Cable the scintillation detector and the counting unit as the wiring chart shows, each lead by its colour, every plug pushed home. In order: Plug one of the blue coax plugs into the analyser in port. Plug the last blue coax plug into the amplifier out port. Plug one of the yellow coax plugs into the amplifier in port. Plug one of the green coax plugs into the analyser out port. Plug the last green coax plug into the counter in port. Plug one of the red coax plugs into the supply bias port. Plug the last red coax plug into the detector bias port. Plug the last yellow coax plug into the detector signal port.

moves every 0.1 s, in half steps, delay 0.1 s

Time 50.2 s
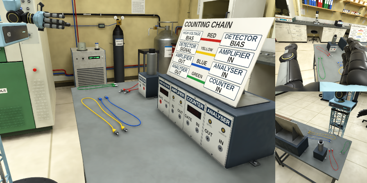C519 R385504573598514514515491402152t500408676i530590678m500590678r470590678e324385526

hold
R500504500
R500518500e500518500
R500536500e500536500
R500550498e499550502
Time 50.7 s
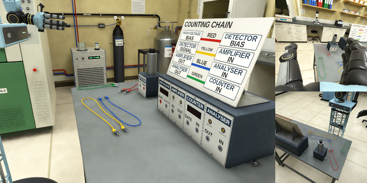C519 R385506573598514514515491402152t500408676i530590678m500590678r470590678e324386526

R500552498e497552507
R500550498e499548504
R502546500e500546502
R502542500e502542500
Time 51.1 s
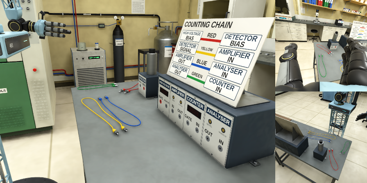C519 R385518573598514514515491402152t500408676i530590678m500590678r470590678e323399527

R500534500e503536493
Re504522489
R500504498
R501498498
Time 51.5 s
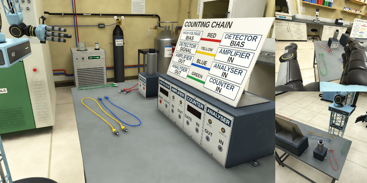C519 R385522573598514514515491402152t500408676i530590678m500590678r470590678e324404526

hold
hold
hold
Ri500505498r500505498
Ri500516492r500516492
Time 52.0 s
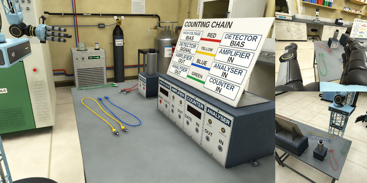C519 R385522573598514514515491402152t500408676i530590678m500590678r470590678e324404526

Ri500522488r500522488
Ri500522486r500522486
Ri500516489r500516489
Ri500512491r500512491
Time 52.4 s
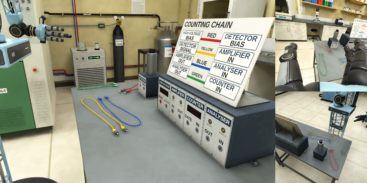C519 R385522573598514514515491402152t500407676i530614665m500590678r470614665e324404526

Ri500508494r500508494
Ri500505496r500505496
hold
hold
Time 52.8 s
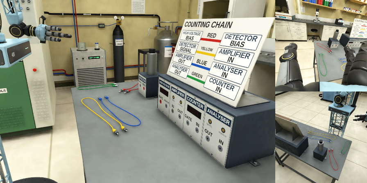C519 R385522573598514514515491402152t500407676i530625657m500590678r470625657e324404526

R502502500
R504502499502500501500
R508504500503502503500
R510506500505502505500
R513510501505502505500
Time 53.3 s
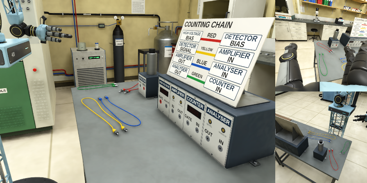C519 R386523573598515513514493401152t500407676i530625657m500590678r470625657e324404526

R515510501507502504500
R518512500508502506500
R520514499508502508500
R522516499511502510500
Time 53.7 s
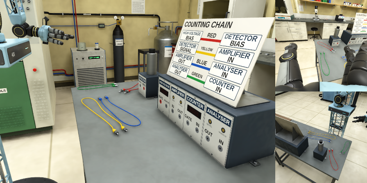C519 R390525573597518513513498401152t500407676i530625657m500590678r470625657e326404526

R524516498512504509500e528496504
R526518498513504511500
R531520499513506511500
R533522498513506513500
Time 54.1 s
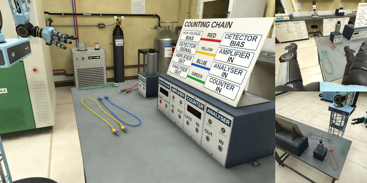C519 R395530573596525511509509401152t500407676i530625657m500590678r470625657e332404528

R533524498516506515500
R534524496516506515500e535496502
R535526494518508514500e540496503
R535528494518508516500e539496501
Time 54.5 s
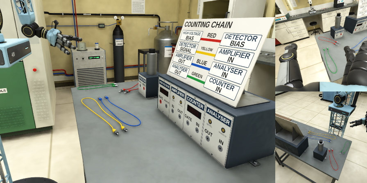C519 R401534573594531510504520402152t500407676i530625657m500590678r470625657e336403528

R537530493519510518500e539496499
R537528491521510518500e539494499
R539530491521512518500e541496499
R538532489521512520500e542496496
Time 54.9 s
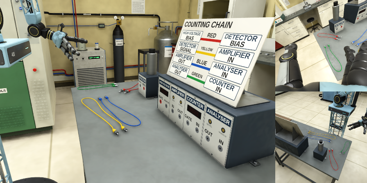C519 R409541571591541509494534406152t500407676i530625657m500590678r470625657e344403529

R538532489521514520500e544496496
R539530484523516519500e546494493
R539532484524516521500e548496493
R539534483524518521500e549494490
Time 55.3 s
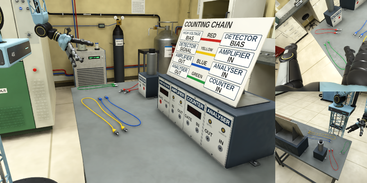C519 R417548569586551507479547414152t500407676i530625657m500590678r470625657e353403528

R539532481524520521500e549496490
R536534479524520521500e549496488
R536532477526522523500e550494486
R536532477526522523500e552494484
